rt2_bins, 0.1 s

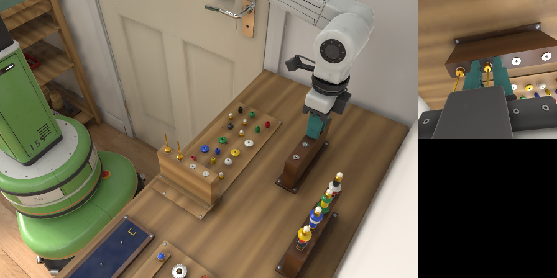R 903 200 100, 0 0 -100, -6 -100 0, 20. Base. Camera 1015 -381 688, -38 55 -75, 84 54 -3

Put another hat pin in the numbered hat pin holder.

0 128 128 128 128 128 128 194 128 128 128
